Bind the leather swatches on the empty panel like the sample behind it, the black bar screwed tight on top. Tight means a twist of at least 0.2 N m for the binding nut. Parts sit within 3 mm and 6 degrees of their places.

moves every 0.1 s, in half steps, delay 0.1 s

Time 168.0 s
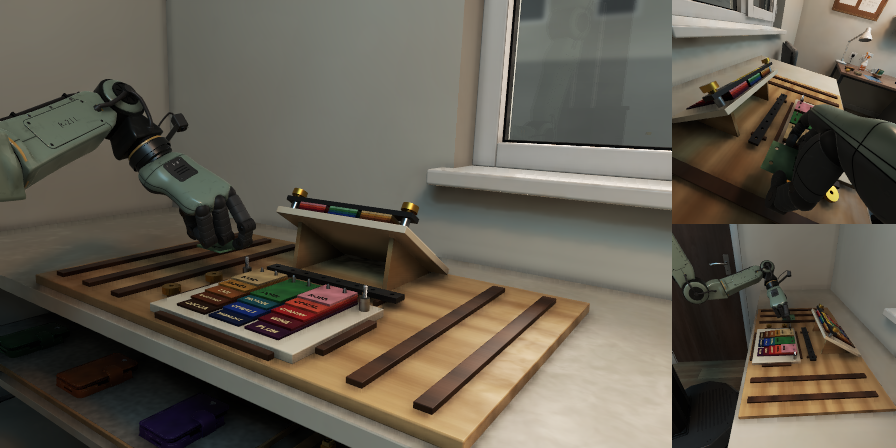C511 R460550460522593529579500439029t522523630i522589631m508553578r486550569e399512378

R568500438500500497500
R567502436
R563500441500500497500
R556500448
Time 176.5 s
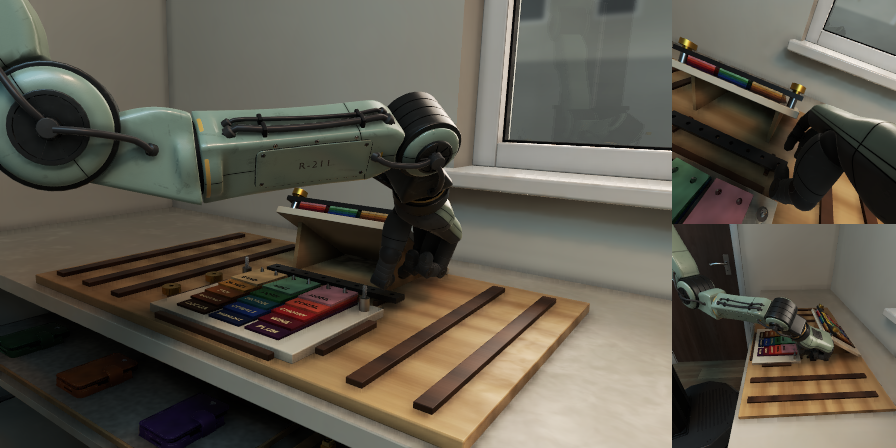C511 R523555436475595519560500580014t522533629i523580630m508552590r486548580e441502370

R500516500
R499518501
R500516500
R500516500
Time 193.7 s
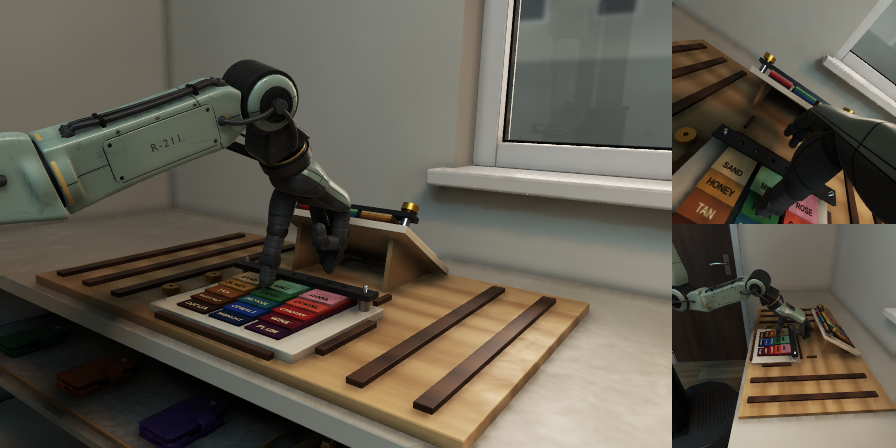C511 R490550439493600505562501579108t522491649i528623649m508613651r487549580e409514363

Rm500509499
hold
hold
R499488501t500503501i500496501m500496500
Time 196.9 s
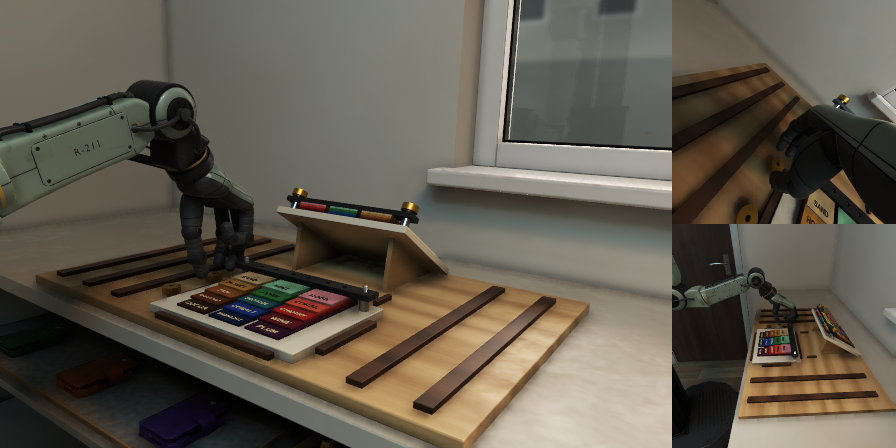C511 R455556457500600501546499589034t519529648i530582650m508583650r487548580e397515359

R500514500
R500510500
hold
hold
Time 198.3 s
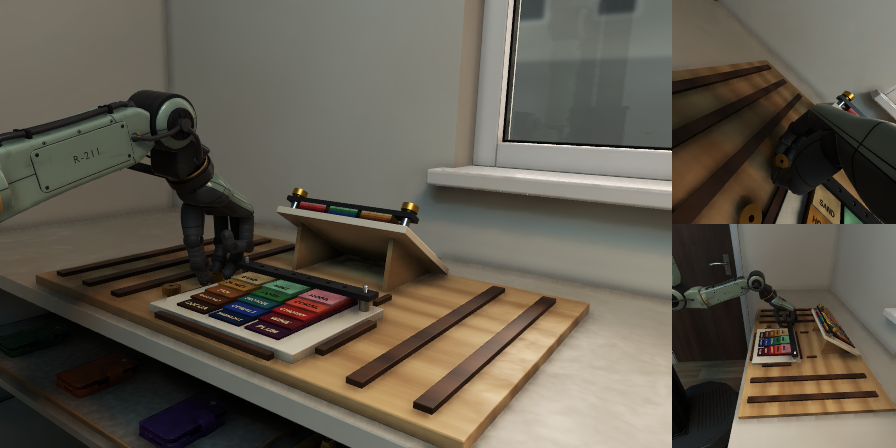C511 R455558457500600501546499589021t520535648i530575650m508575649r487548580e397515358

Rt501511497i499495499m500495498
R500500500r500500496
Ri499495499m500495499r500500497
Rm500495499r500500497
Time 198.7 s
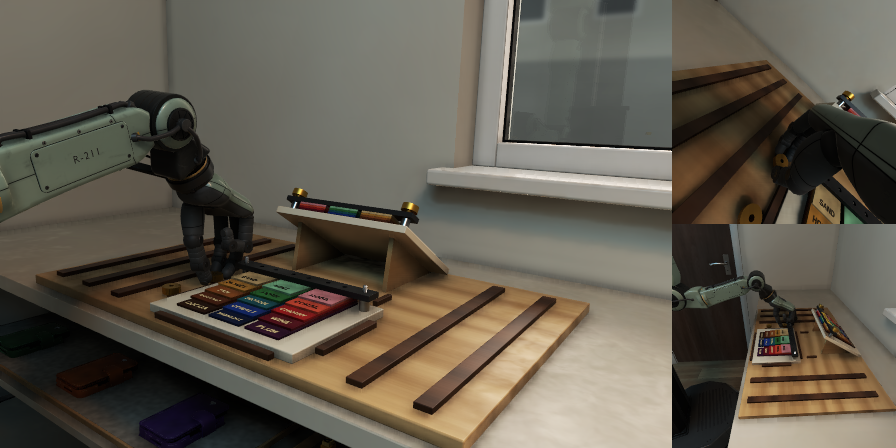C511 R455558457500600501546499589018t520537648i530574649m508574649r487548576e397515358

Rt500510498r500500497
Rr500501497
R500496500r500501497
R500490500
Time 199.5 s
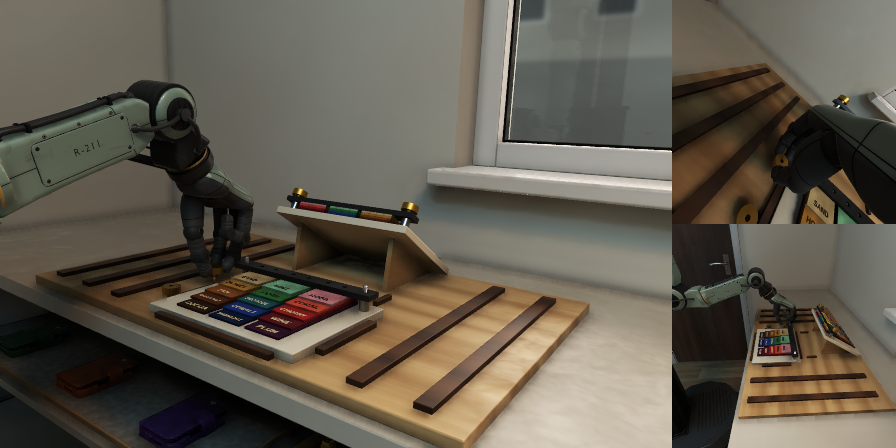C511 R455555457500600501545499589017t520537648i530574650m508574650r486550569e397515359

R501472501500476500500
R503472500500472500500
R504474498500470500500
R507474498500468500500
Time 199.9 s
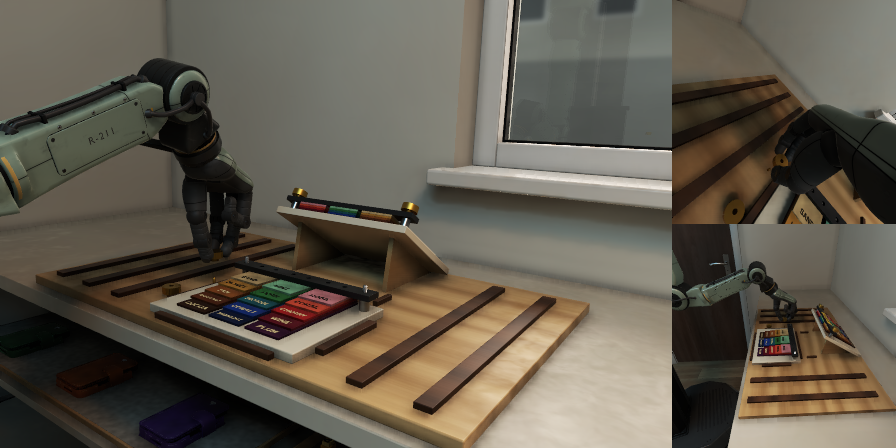C511 R455548457500600501529499596017t520537648i530574650m508574650r486552568e400515361

R511478496499466501500
R517482496499466501500
R522488496500466500500
R524492497500468500500
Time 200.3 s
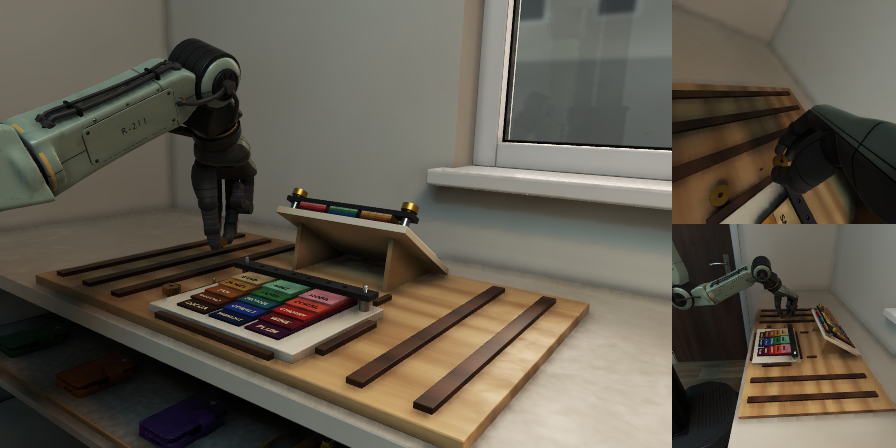C511 R458544457500600501503499600017t520537648i530574650m508574650r486552568e406514366

R525496496499470501500
R525498496499472501500
R525500496500478500500
R522500496500482500500
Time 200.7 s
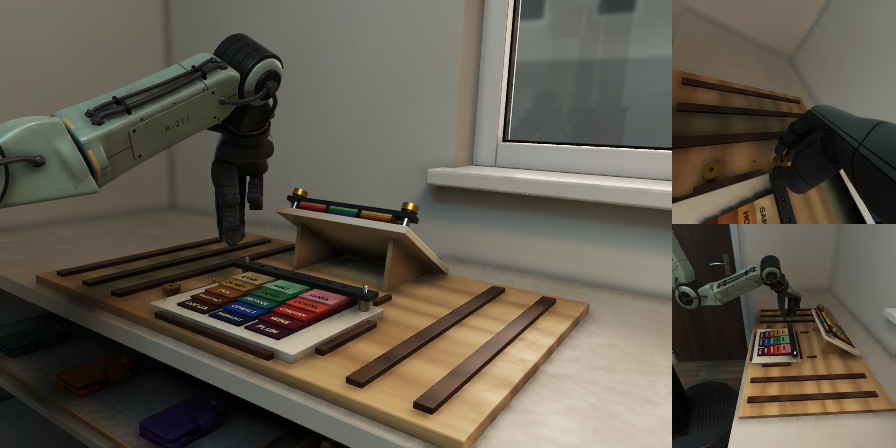C511 R463543456499600501480499598017t520537648i530574650m508574650r486552568e414511372

R518498497500488500500
R515498498500494500500
R511500496
R507500498499498499500
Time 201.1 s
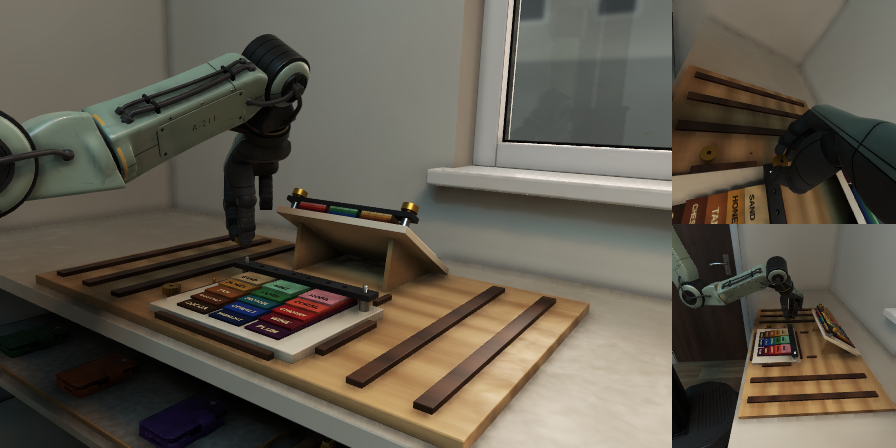C511 R467543455499600501470499595017t520537648i530574650m508574650r486552568e419510374

hold
R500500500500500500500
R500500500
hold
hold
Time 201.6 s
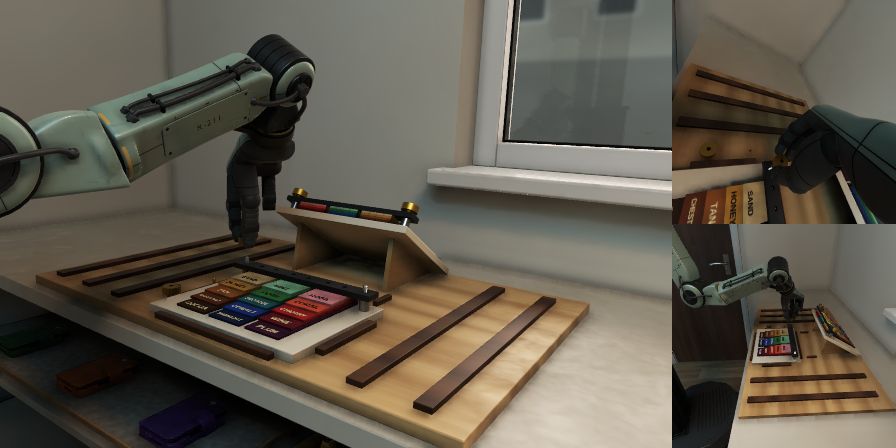C511 R468543455499600501469499595017t520537648i530574650m508574650r486552568e419510375

R500504500
R499510499
R499512499
R499512499
R500510500
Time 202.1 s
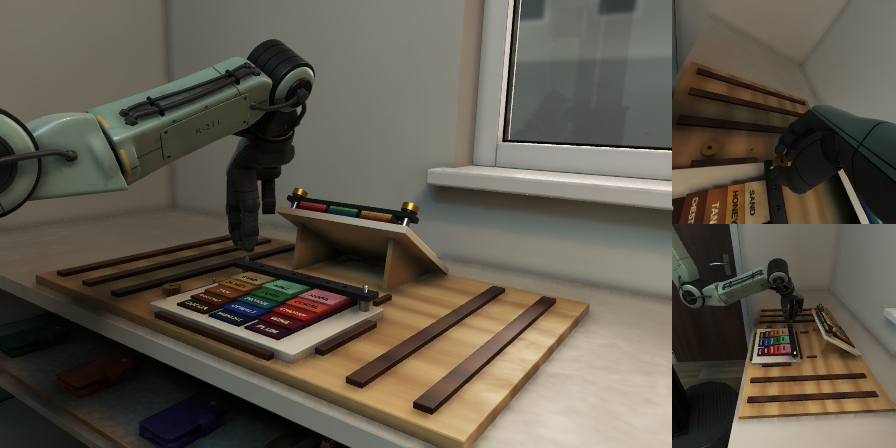C511 R468544455499600501469499595017t520537648i530574650m508574650r486552568e419510374

R500508500
R500506500
R500506500
R500506500
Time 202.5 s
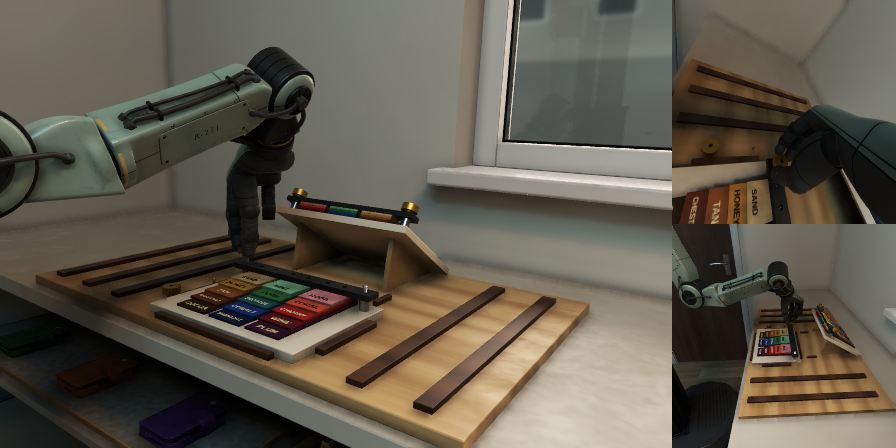C511 R468546455499600500469499595017t520537648i530574650m508574650r486552568e418510374

R500506500
R500504500
R500504500
hold
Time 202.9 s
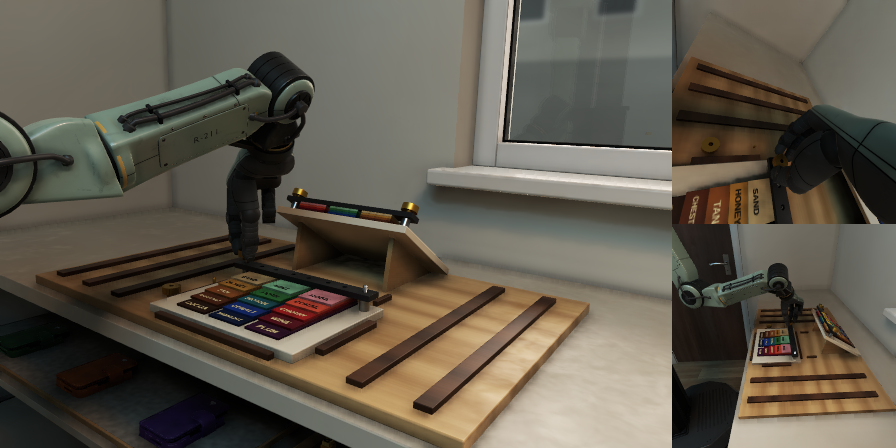C511 R468548455499600501469499595017t520537648i530574650m508574650r486552568e418510374

hold
hold
R500500500500534500500
R500500500500568500500
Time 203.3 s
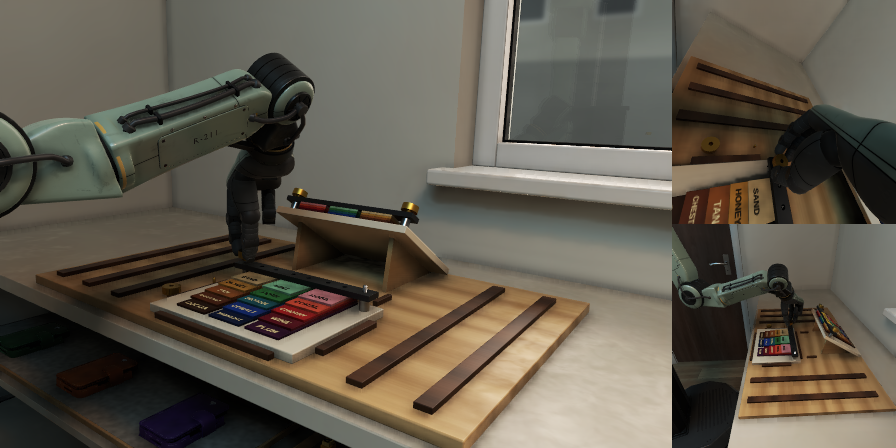C511 R468548455499600500473499596017t520537648i530574649m508574649r486552568e418510374

R499500499500576500500
R499500499500572500500
R499500499501568499500
R500500500500564497500
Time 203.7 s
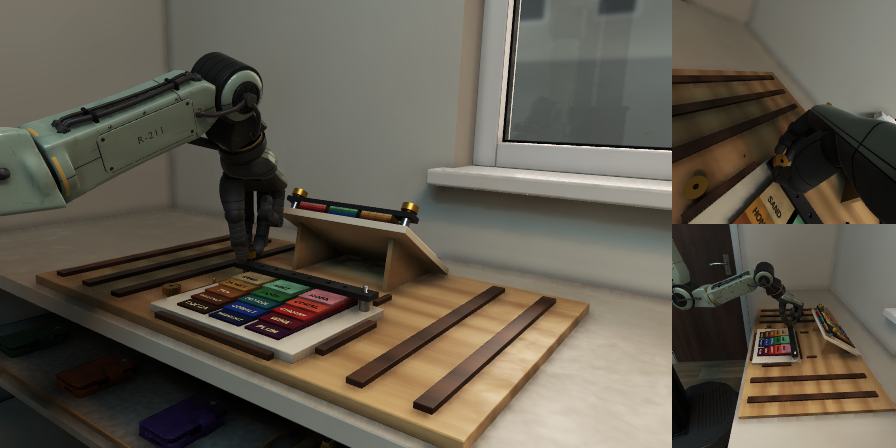C511 R468548455499600501528500596017t519538648i530574650m508574650r486552568e407513366

R500500500499562499500
R499500499500560500500t501509498i500496499m499494498
R500500500501560499500
R500500500499560499500
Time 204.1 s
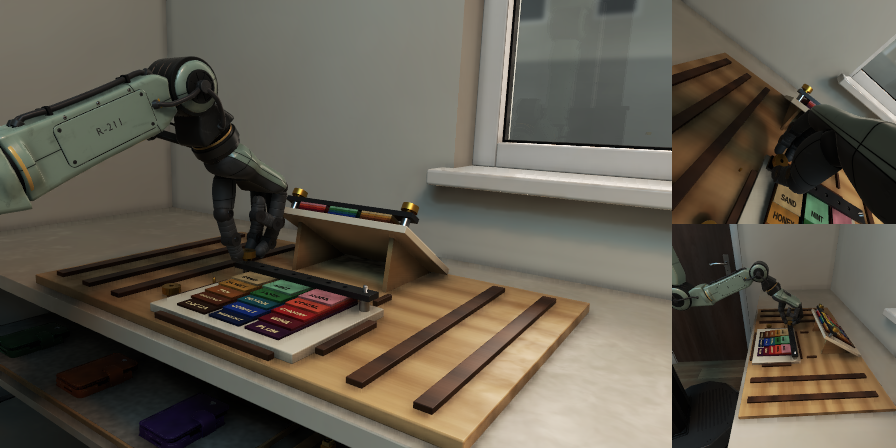C511 R468548455500600501568499573017t519538648i531574650m508574650r486552568e401515363

R499500499500562500500t501508498
R500500500500564500500t501507498i499497499m500495498
R500500500499566499500t501506498m500496498
R500500500499570499500t500505498
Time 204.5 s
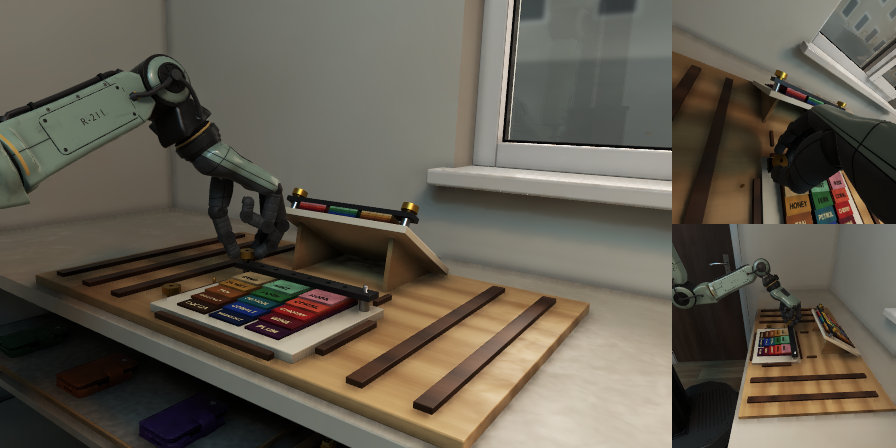C511 R468548455501600501594499533017t520537648i531574650m507574649r486552568e401514366

R500500500499574501500t500506498
R500500500499578501500t500503499i500498499m500498499
R500500500499584501500t500501500i501500500m500500501
R500500500500568500500t500500501i500501500m500501500
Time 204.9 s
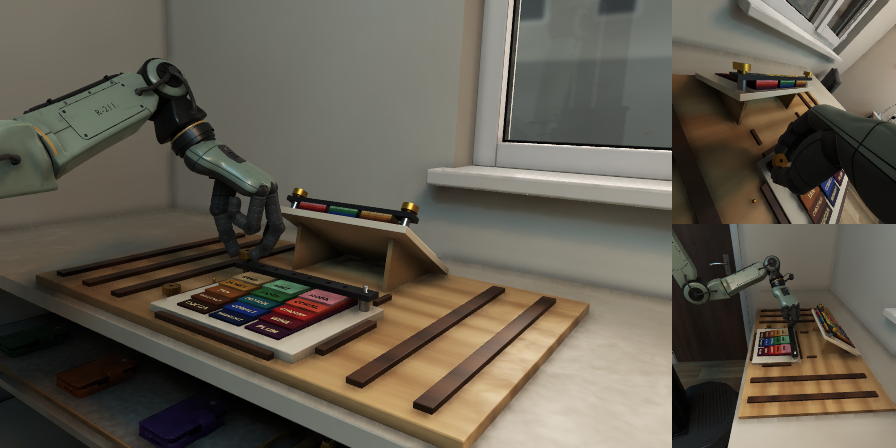C511 R468548455501600501597499475018t520536648i531574649m507573649r486552568e404512378

R499502501500536500500t500499500
R499504501499492501500i499501500m500502500
R499502501499448501500t501499499i500501500m500502500
R500500500500424500500t500498500i500503500m500504500
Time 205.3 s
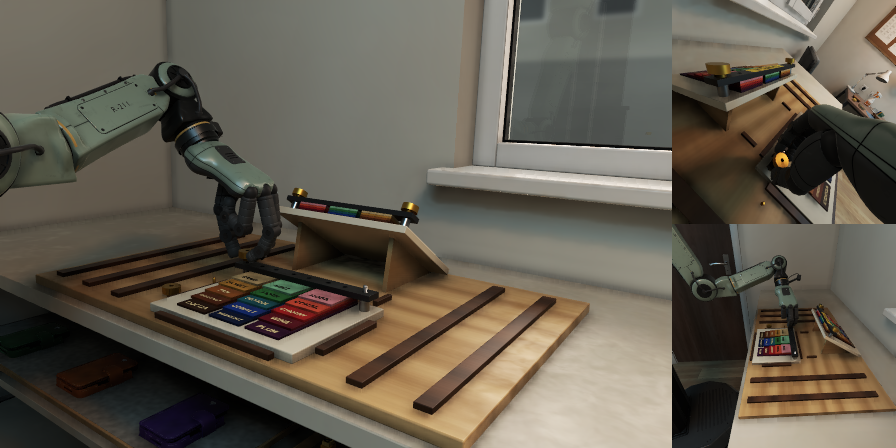C511 R468549455500600500593500463021t520535648i531576650m507575649r486552568e406509386

R500498500501418499500t500498500
R500500500501420499500r500499503
R500500500503426500500r500497507
R500500500503432500500i500501500m501501500r500497508
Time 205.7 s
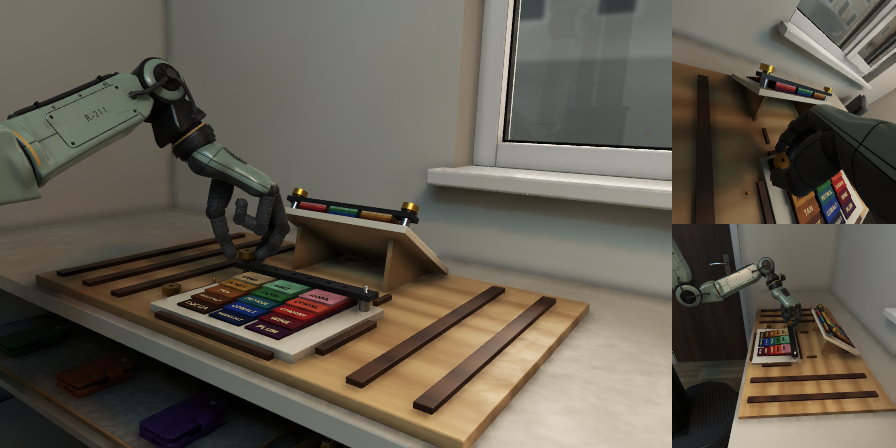C511 R468549455500600500598500521026t520533648i531579650m507579649r487551569e402513371

R500498500501434499500r500498507
R500498500501436499500r500499505
R501498499501438501500
R501500499501440501500r500500502
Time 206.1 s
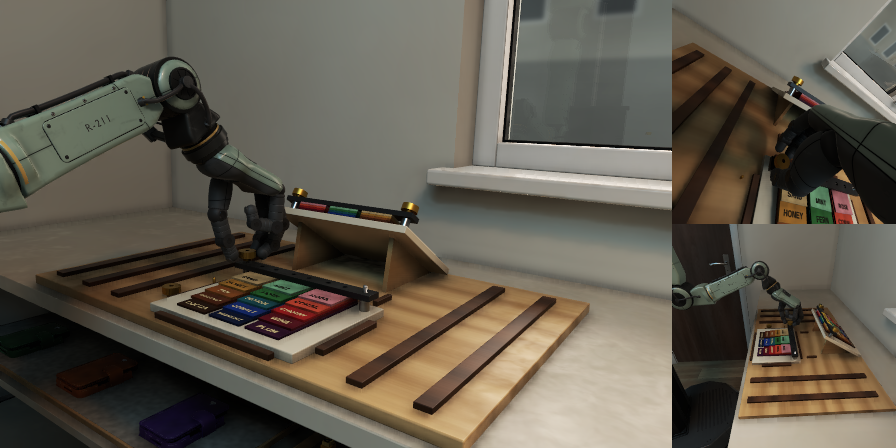C511 R468549455501600500576500565027t520533648i531579650m508580649r487548578e400515364

R501500501503438500500
R500500500501438501500
R500498500500438500500
R501498501500436500500
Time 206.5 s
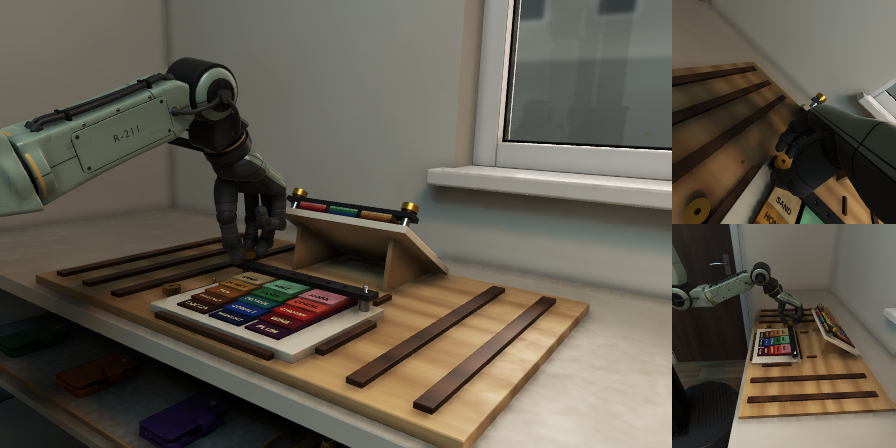C511 R468549455500600501538500593027t520533648i531580650m508580649r487548579e403514364

R501500499500432500500
R501500499501430501500
R501500501500426503500
R501500501499420501500i500499500
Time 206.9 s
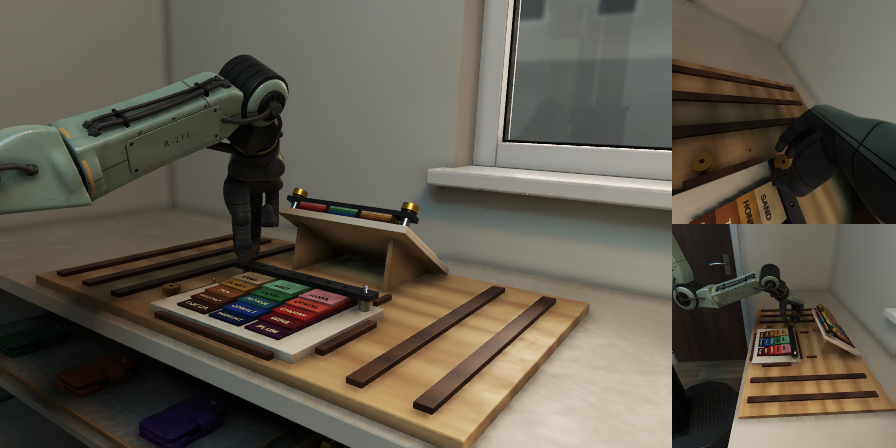C511 R468549455500600501486499599027t520533648i531580650m508580649r487548579e412512369

R501500501499414501500t500503500i500496500m500496500
R500498500499414501500
R500498500500440500500t500499500i500496500m500496500
R500502500500476500500t500505499i499499500m500500499
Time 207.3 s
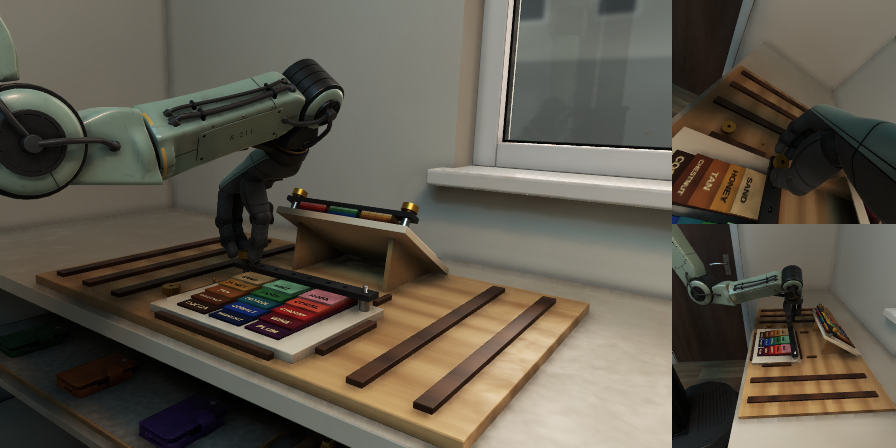C511 R468549455499600501431499572023t520534648i531576650m508576649r487548579e427506381

R499504499497524500500t501516496i499494498m499495498r500501497
R499502499497566500500t503528491i498489496m499490496r500500496
R497500500500586500500t504531488i498487495m499488495
R496500502500588500500t504529489i498486495m500488495r500500497
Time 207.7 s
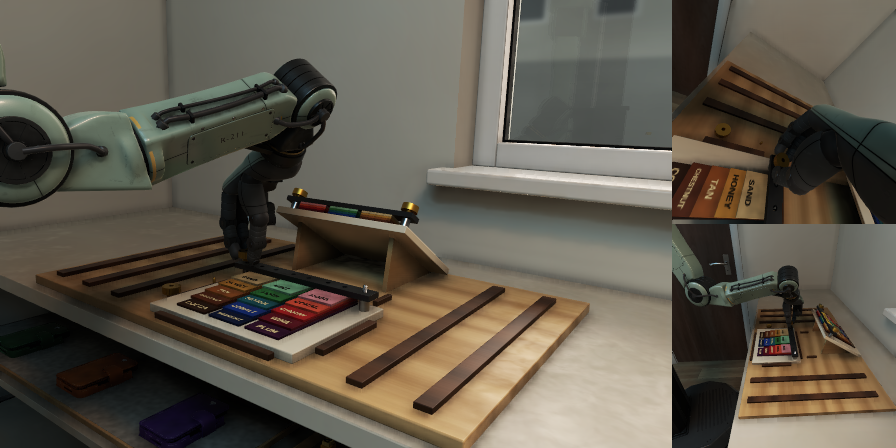C511 R468549455499600500452500588016t519538648i531573649m508573648r487549576e424507378

R496500502500584500500t504527491i498487496m500489496r500500497
R497498503501578499500t504525491i498488496m500490496r500500497
R499498501501572499500t504521493i498491497m500492497r500501497
R499500501501568499500t504517495i498493498m500494498r500501497
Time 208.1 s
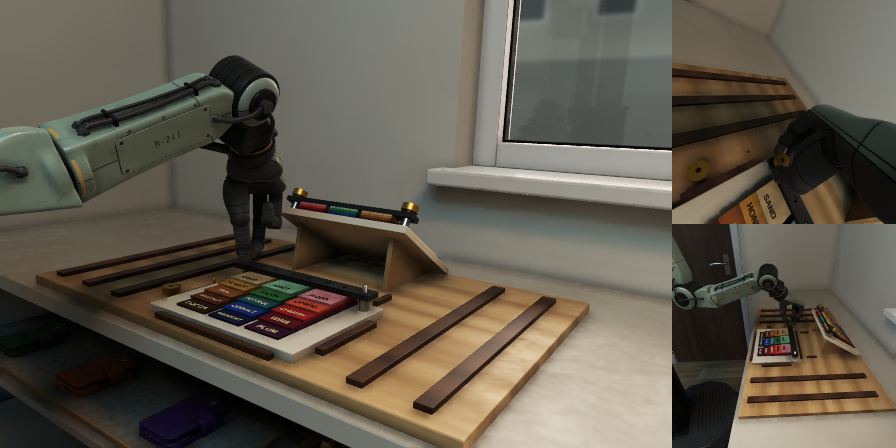C511 R468549455499600500512500599016t518538648i531573649m508573648r487549573e410513368

R499500501501566499500t504513496i499495498m500496498r500501497
R499498501501564499500t503511497i499496499m500497499r500501497
R499500501500562500500t502510498
R497500503500564500500i499494499r500501498
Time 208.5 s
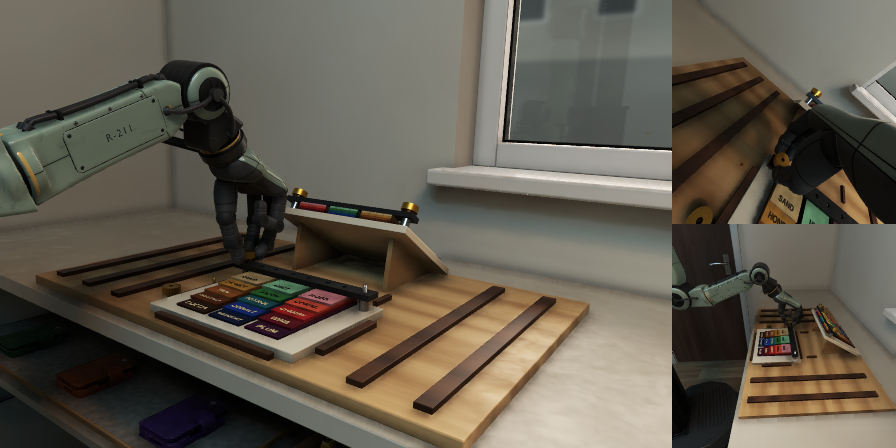C511 R468549455500600501557500582017t519538648i531574649m508574649r486550569e402514363

R499500501500564497500t502512497i499494498m500495498r500501499
R499500501500564497500
R499500501500564500500t503510497i499495498m500496498
R500500503500566500500m500496499
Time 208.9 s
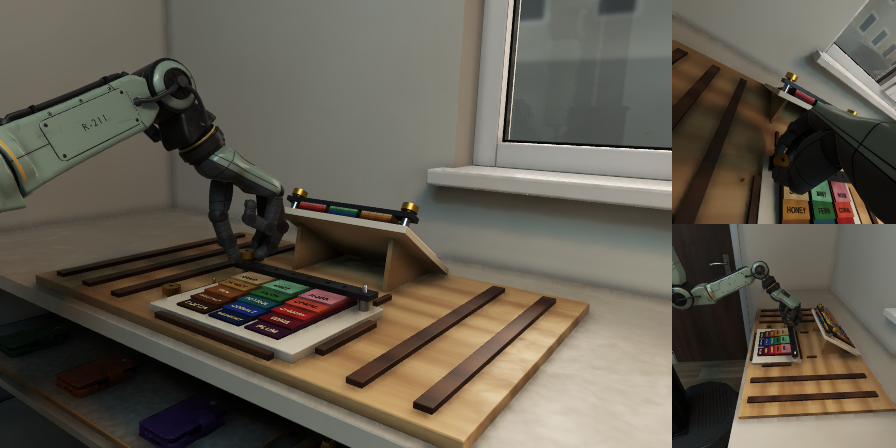C511 R468549455500600501588499547017t519538648i531574649m508574649r486551568e400514364

R500500503499570499500
R500500503499574499500t502512497
R500500503500578500500t501506499i499497499m500498499
R501500501500582500500t499500500i499500500m500500499
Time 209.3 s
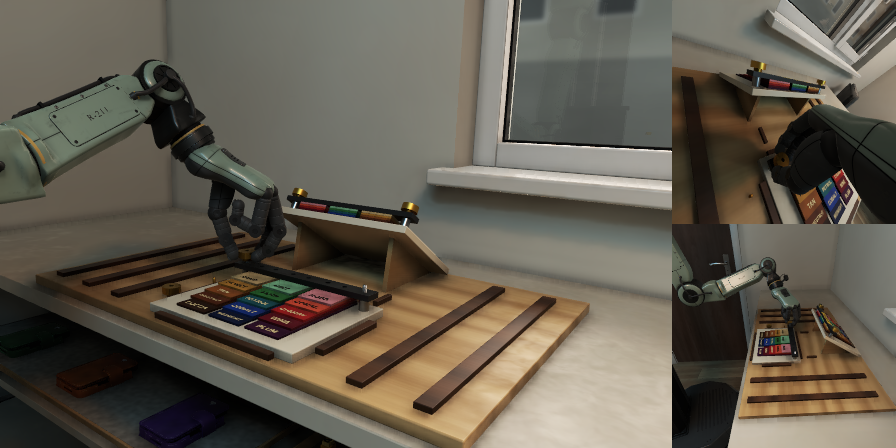C511 R468549455500600501600500495017t519538648i531574649m508574649r486551568e402513374

R501498501499570499500t500499500i500501500m500501500
R500498500499540499500t500499500m500501500
R500498500497498500500i500501500m500501500
R500500500499452501500t501499500i500502500m500502500
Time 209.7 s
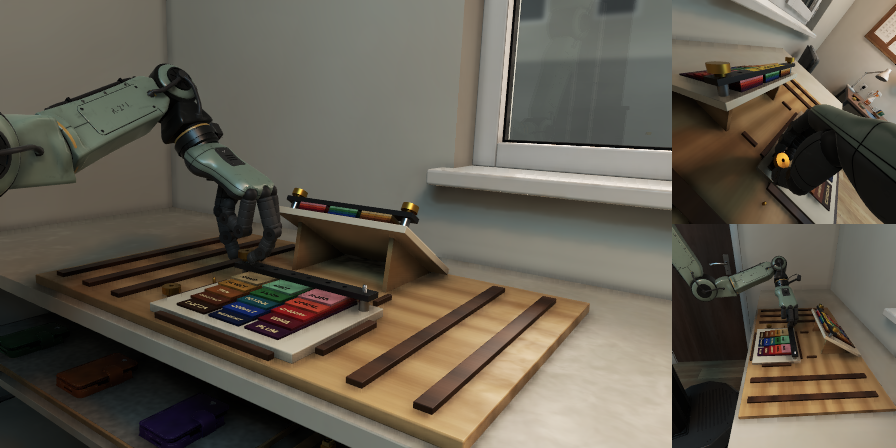C511 R468549455501600500590499457021t518535648i531576649m508576649r486551568e406509386

R501500499500424500500
R500498497501420499500
R499498499501424499500t500499500r500500501
R500500500503430500500r500499503
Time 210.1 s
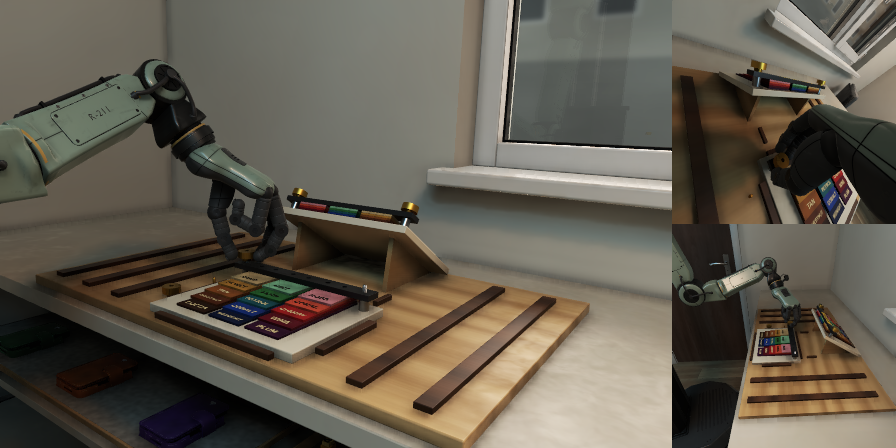C511 R468549455500600500600500509024t519535648i531577649m508578649r486551568e403513374

R500500500503434500500t500499500i500501500m500501500r500499506
R500498500501434499500i500502500r500499506
R500498500501436499500m500502501r500499507
R501500499501438501500t501499501r500499506
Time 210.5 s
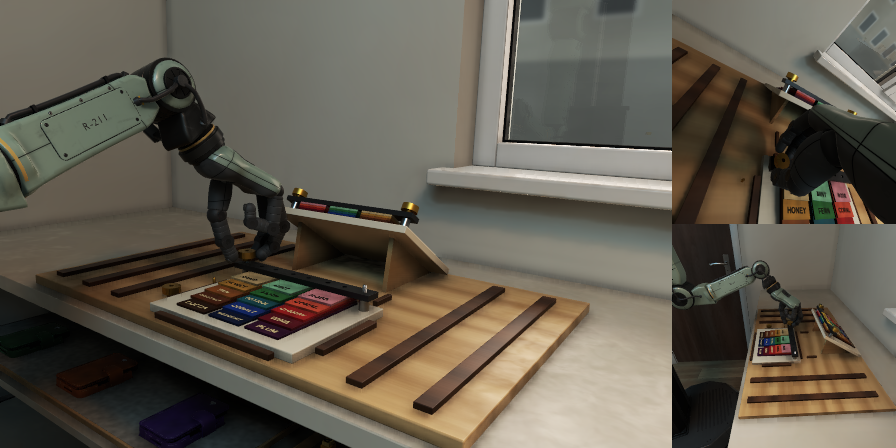C511 R468549455501600500582499557026t519534648i531579649m508578649r487550574e400514365

R501500499501438501500r500499504
R501500501501438501500t500499500r500499502
R500500500500440500500r500499501
R501500499500440500500
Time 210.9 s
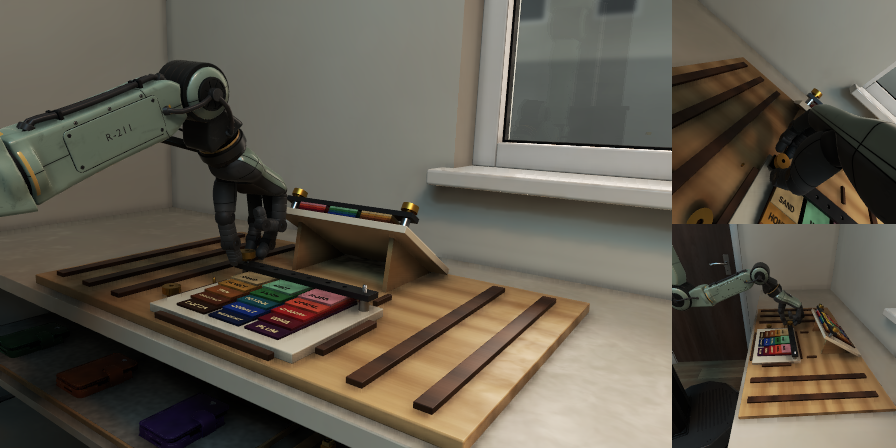C511 R468549455500600500547500588027t519533649i531579649m508580650r487549579e402514364

R503500500500434500500
R500500500500430500500
R500500500501428501500
R501500501499424501500
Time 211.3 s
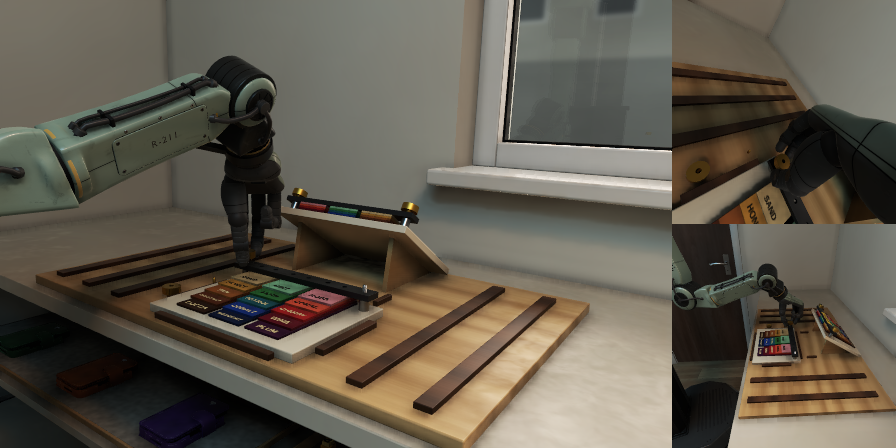C511 R468549455500600501498499600028t519532649i531579649m508580650r487548579e410513368

R501500501499420501500t500502500m500498500
R500500500499414501500t500505500i500497500m500495500
R501498499499416501500
R500498500499444501500t500499500i500497501
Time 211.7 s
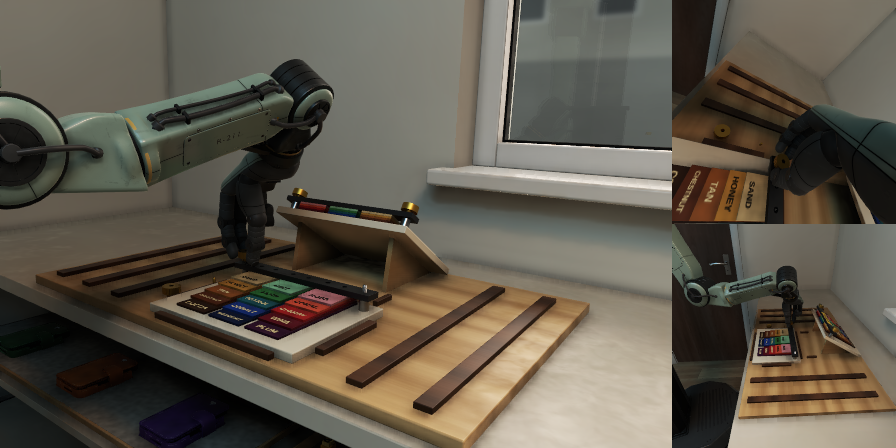C511 R468549455500600501439499580024t519534649i531578649m508577650r487548579e423507378

R499500501499476501500t500503499i500501500
Rt501512497i499497499m500496498r500501498
Rt502521494i499493497m499492496r500500496
Rt503524492i499491497m499490495
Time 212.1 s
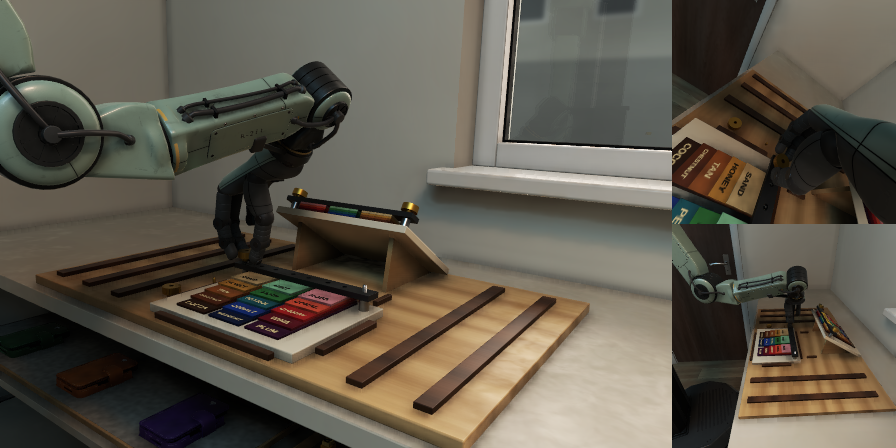C511 R468549455499600501426499567019t519536648i530575649m508574649r487549578e429504383

Rm499491496r500500497
R499498501499508499500t502522493m500490496r500500497
R499498501499540499500t502521493r500500497
R497498500500574500500r500501497
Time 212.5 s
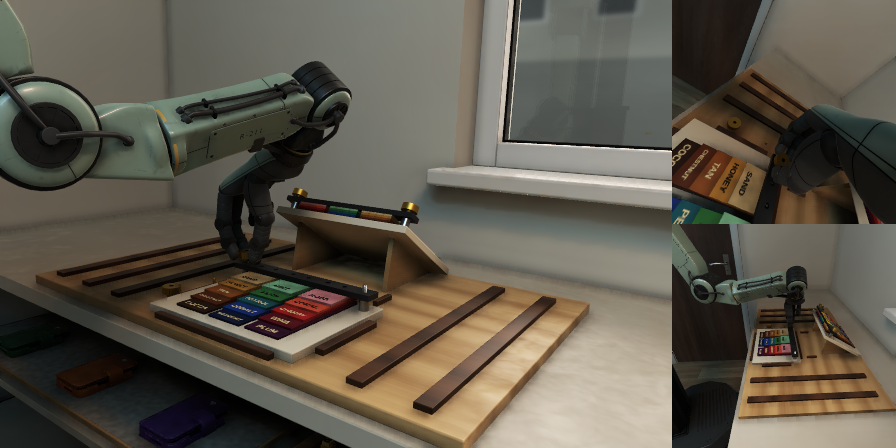C511 R468549455499600500430500572016t520538648i530574648m508573649r487548574e429504383

R497498500501588499500t501519494m499492497r500501497
R497498500501588499500t501518495i499495499r500501497
R499498501500582500500t501517495m500492497r500501497
R499498501500576500500t502516495i499496499m500493497r500501497
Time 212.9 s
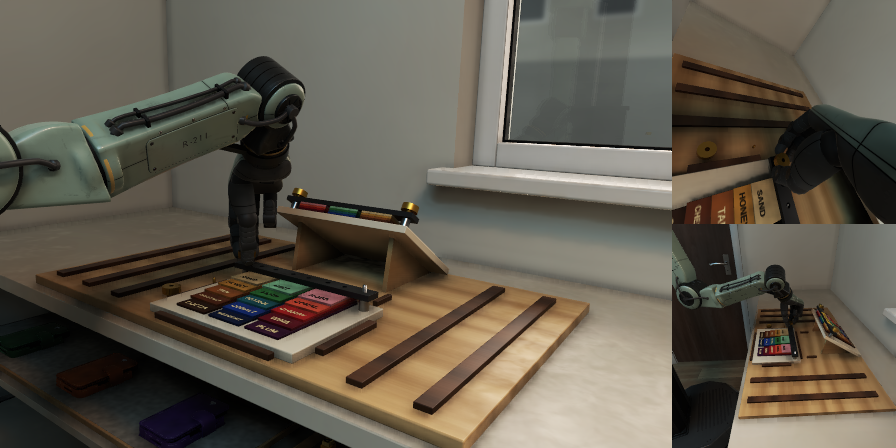C511 R468549455499600500486500599016t519538648i530574649m507574649r487550570e416511372

R499498501501572499500t502514496i499497499m500494498r500501498
R499498501501568499500t501512496r500502499
R499498501501566499500t501512497i500498499m500495498
R499498501500564497500t501511497
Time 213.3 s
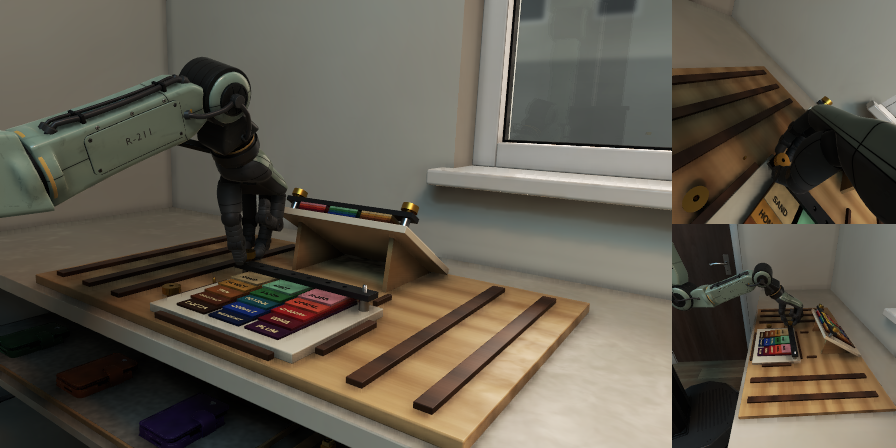C511 R468549455499600501538500592017t519538648i530574649m508574649r487552568e405514365

R499498501500562497500t501512497m500494498
R500498503501562499500t501513496i499496499m500493497
R501498501501564499500
R500498500500564500500
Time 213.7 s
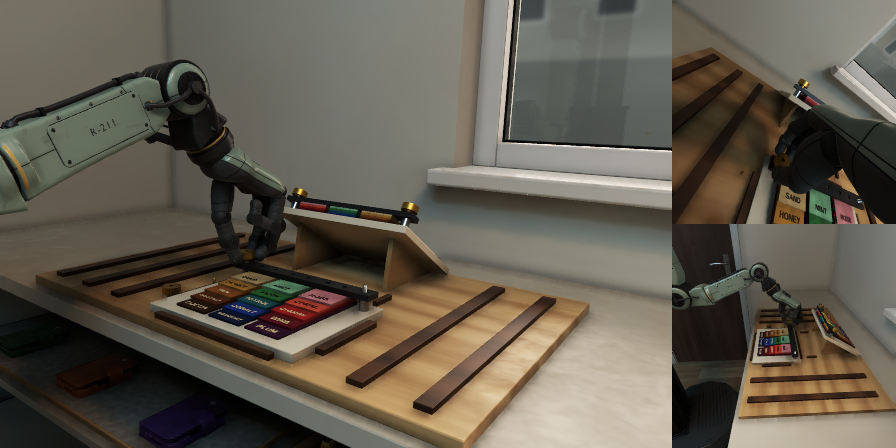C511 R468549455500600501576500565017t519538648i530574649m508574649r487552568e400515363

R501498501499566499500
R501498501499566499500t502514496i499495499m499492497
R500498500499570499500
R500498500500574500500t501513497m500493498
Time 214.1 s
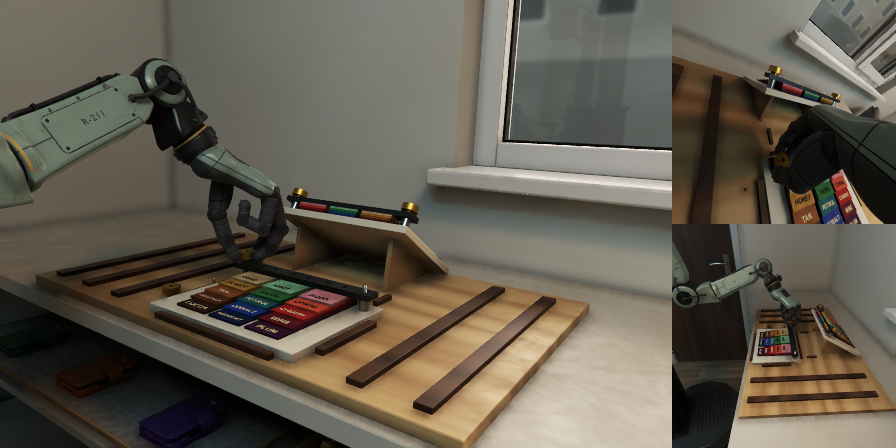C511 R468549455500600501598500520017t520538648i530574649m508574649r487552568e401514368

R500500500500578500500t500505498i500498499m500498499
R500500500499580501500t499500500i500500499m500501500
R500498500497562500500t499499500i500501500m500501500
R500498500497532500500i500501500m500501500
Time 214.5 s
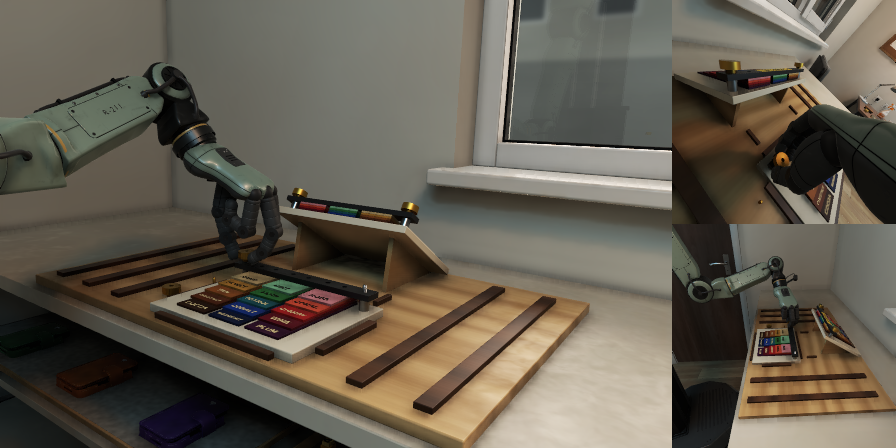C511 R468549455501600501593500463019t519537648i530575649m508575649r487552568e405510382

R500498500500488500500t500499500i500501500m500501500
R500500500500442500500t501499500i500502500m500502500
R500500497500420500500t501498499
R501498499500420500500i500501500
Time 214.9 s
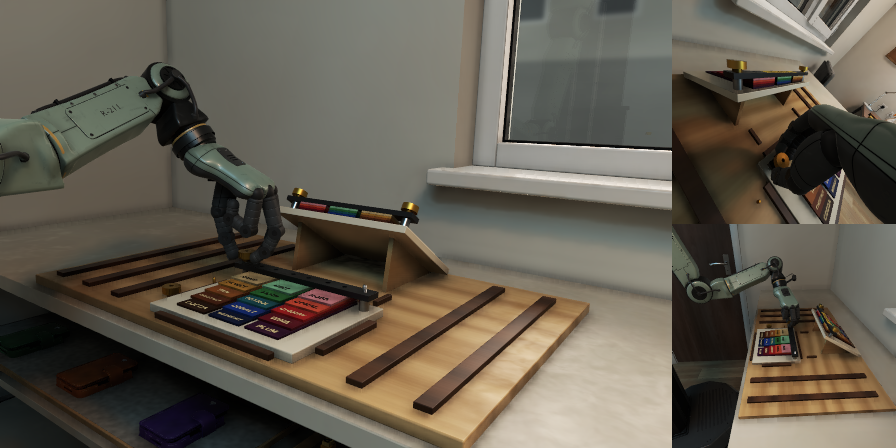C511 R468549455501600500598499482023t519535649i530577649m508577649r487552568e405511381

R500500500501424501500t500499500m500501500r500499502
R500500500503428500500t500499501i500500501m500502500r500498505
R500500500501432499500t500499501i500501501r500497508
R500498500501436499500r500498508
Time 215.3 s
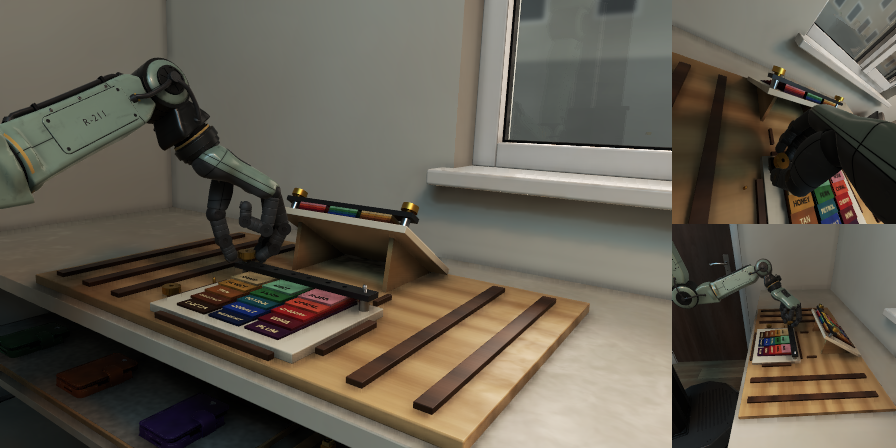C511 R468549455500600500593500537026t519533648i530578649m508579650r487550571e401514368

R500498500503438500500i500501500r500499506
R500500500501438501500i500501500r500499504
R500500500501438501500
R500500500503438500500r500500501
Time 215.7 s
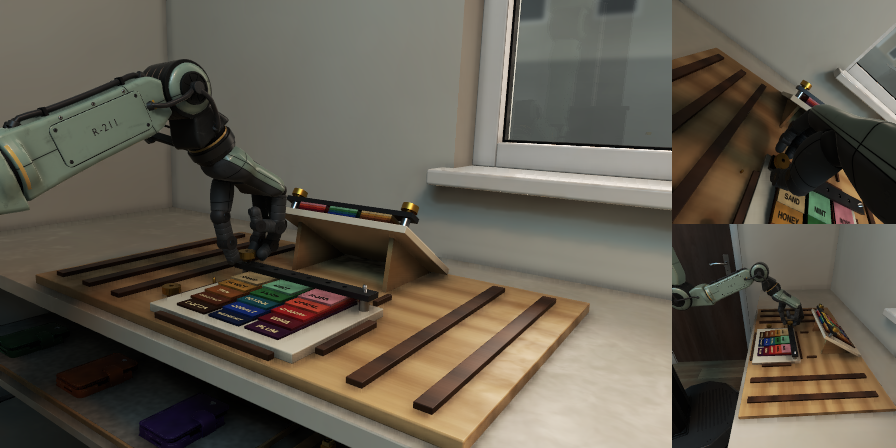C511 R468549455500600500565500576027t519533649i530579650m508579650r487548579e401515363

R501500499503438500500
R501500499500438500500
R501498501500434500500
R501500501499430501500
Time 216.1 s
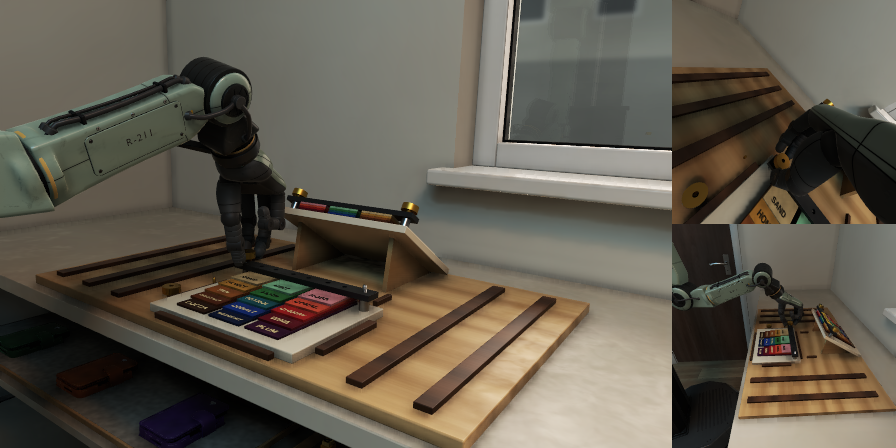C511 R468549455500600501522499597027t519533649i530579650m508579650r487549579e405514365

R501500501499428501500
R500500500499424501500
R501500499499418501500t500503500i500498500m500498500
R501500499499412501500t500502500
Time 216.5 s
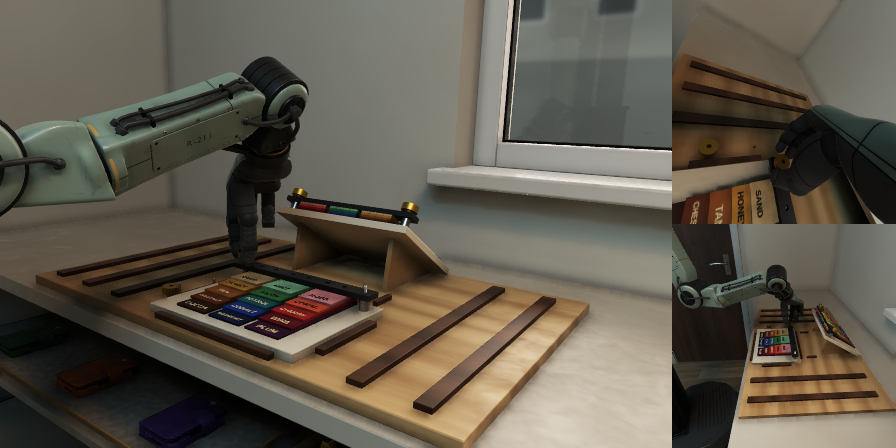C511 R468549455500600500466500594027t519533649i530579650m508579650r487549579e417511373

R500498500499420501500t501510498i500496499m500496499r500500499
R500498503499452501500t502522493i499490497m499491496r500500496
R499500501499494501500t504533487i498485495m499485494
R497500500500542500500m499488495r500500496
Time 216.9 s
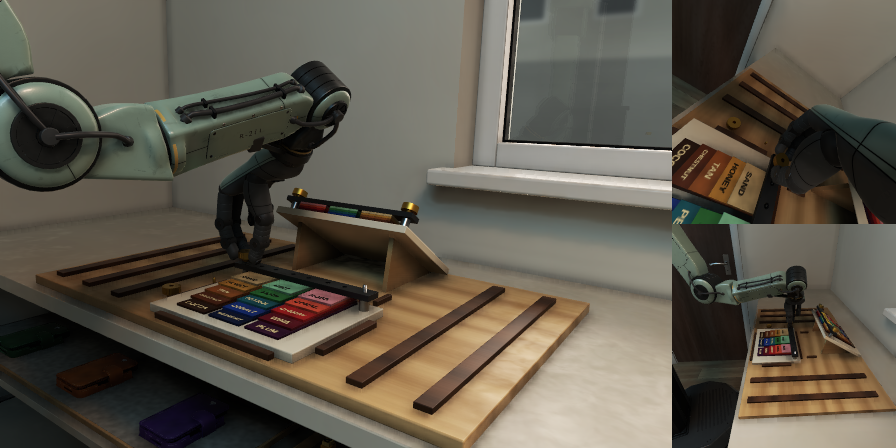C511 R468549455499600500428499569017t521538648i530574649m508574648r487549577e429504383

R496498502500578500500t502528489m500490496r500500497
R496498502500588500500t502526491i498489497m500491497r500500497
R496500502500586500500t502524491i499490497m500492497r500501497
R497500503500582500500t502522493i499492498m500493498r500501497
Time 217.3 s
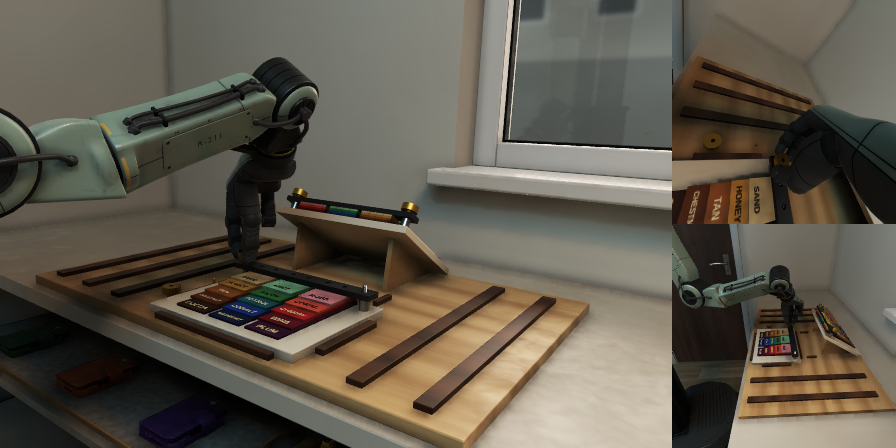C511 R468549455499600500473499596016t520539648i530574649m508574648r487549573e419510374

R497498503500576500500t502518494i499494498m500495498r500501497
R499498501500572497500t501514496i499496499m500497499r500501497
R499500501500568497500t502511497i499497499m500497499r500501497
R499500501501566499500m500497499r500501498
